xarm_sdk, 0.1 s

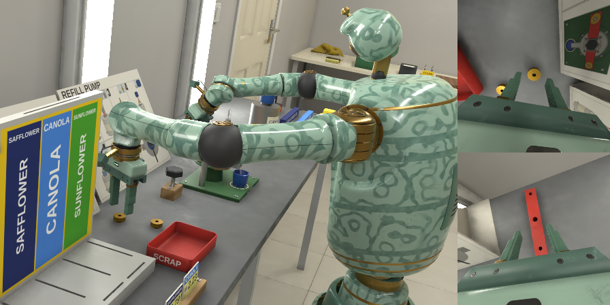R 749 -145 73, 60 2 -80, 3 -100 0, 50. L 563 420 44, -1 0 -100, 95 -30 -1, 49. Base. Camera -173 1468 639, 40 -86 -32, -88 -46 15
right.set_servo_cartesian([749.3, -145.0, 73.1, -180.0, -37.2, 1.9])
right.set_gripper_position(389)
left.set_servo_cartesian([563.0, 420.0, 43.9, -179.4, 0.3, 72.5])
left.set_gripper_position(382)
base.move(0.0, 0.0, 0.0)

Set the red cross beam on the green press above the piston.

right.set_servo_cartesian([762.5, -145.8, 59.2, -179.8, -37.6, 1.3])
left.set_servo_cartesian([563.0, 420.0, 43.9, -179.4, 0.3, 72.4])
base.move(0.0, -0.2, 0.0)
